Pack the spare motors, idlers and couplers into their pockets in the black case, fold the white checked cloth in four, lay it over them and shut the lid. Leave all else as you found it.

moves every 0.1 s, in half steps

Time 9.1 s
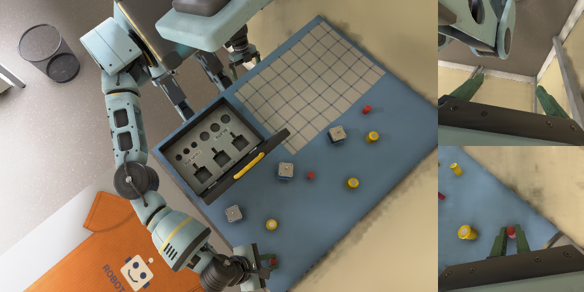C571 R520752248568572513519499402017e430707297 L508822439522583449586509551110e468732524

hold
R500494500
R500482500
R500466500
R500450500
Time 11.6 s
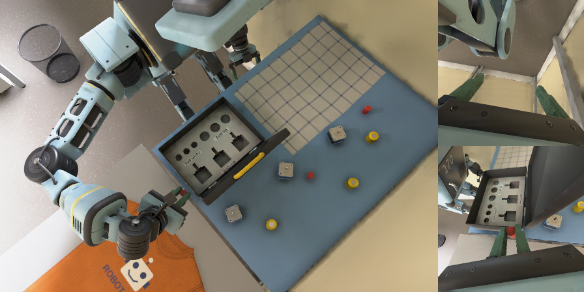C571 R458723295534572561586503449017e377697304 L508822439522583449586509551110e468732524

R485520607501460499500
R490522609500460497500
R492524611500460497500
R492524608500460497500
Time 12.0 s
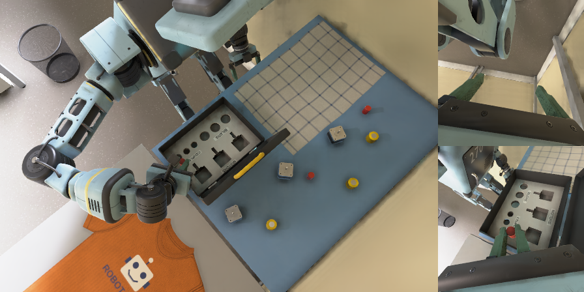C571 R456728319516572568597501477017e375698306 L508822439522583449586509551110e468732524

R491528599500464497500e506502497
R495546567500476500500e506506497
R497560533500488500500e504512498
R499550510
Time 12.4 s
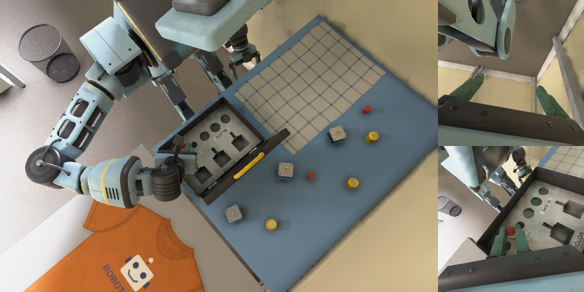C571 R455737331505572569600500492017e376700305 L508822439522583449586509551110e468732524

R499526501
R500510500
hold
hold
R500500500
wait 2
R499502501
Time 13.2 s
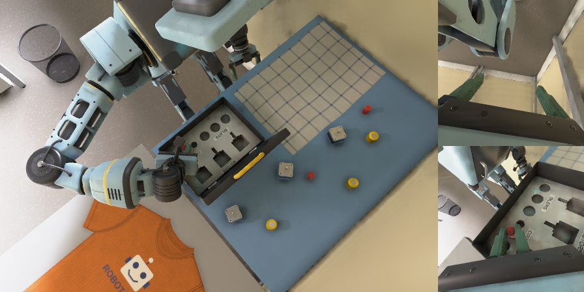C571 R455740331505572569600500492017e375701305 L508822439522583449586509551110e468732524

R500506503
R500510503
R500510500
R500510500
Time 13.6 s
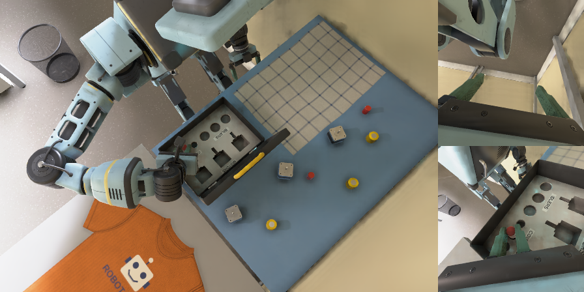C571 R455742332505572569600500492017e375701305 L508822439522583449586509551110e468732524

R500514500
R500516500
R500516500
R500512500
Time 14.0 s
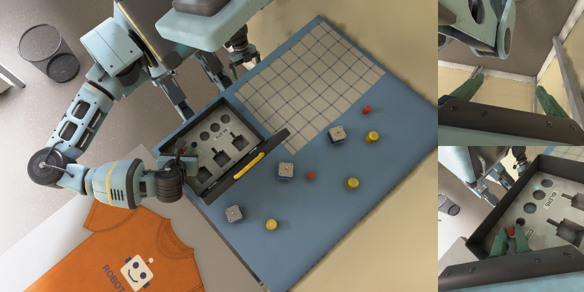C571 R455745332505572569600500492017e375702305 L508822439522583449586509551110e468732524

R500508500
hold
hold
R500504500500500500514
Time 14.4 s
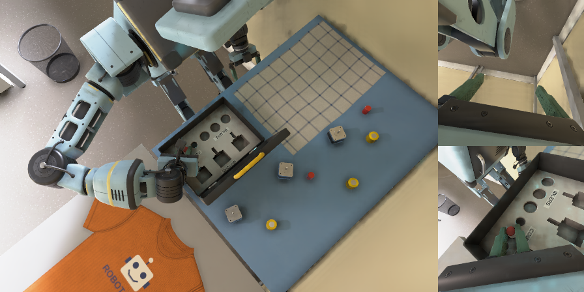C571 R454746332505572569600500492018e375703305 L508822439522583449586509551110e468732524

R500504500500500500507
hold
R500502500
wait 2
R500484500
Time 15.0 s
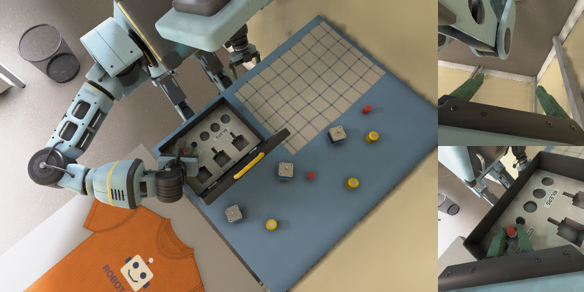C571 R455746332506572569600500492024e375703305 L508822439522583449586509551110e468732524

R501464501
R504436504
R510416510
R526414525503500500500
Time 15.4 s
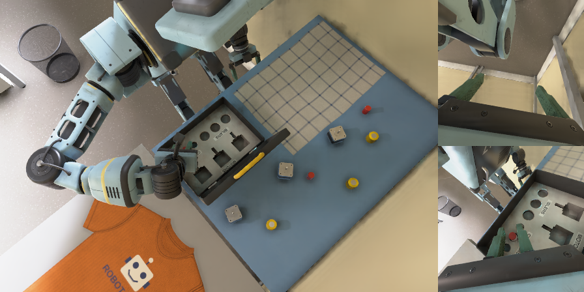C571 R456733333506572569600500492024e377700305 L508822439522583449586509551110e468732524

R541420538504502501500e545476479
R548422543501500501500e553472476
R548428540e557472477
R535454527499498499500
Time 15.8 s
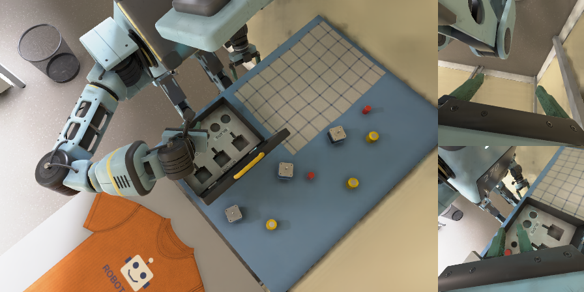C571 R465716341505572570600501492024e388694300 L508822439522583449586509551110e468732524

R517480514
R506494505
R501498501
hold
